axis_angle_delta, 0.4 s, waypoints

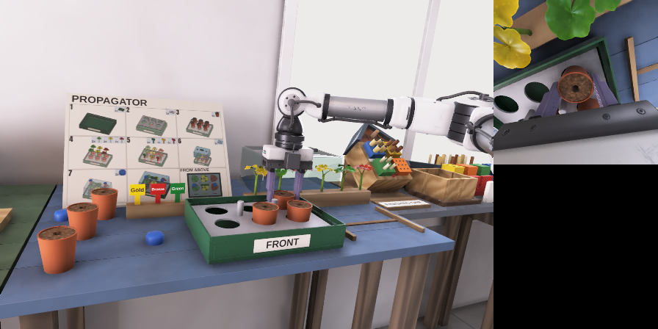R 724 148 65, -1 0 -100, 5 -100 0, 55. Base. Camera -7 375 301, 96 -17 -21, -16 -98 8

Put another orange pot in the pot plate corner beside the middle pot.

position: 0.0 0.0 0.1; gripper: 6.6
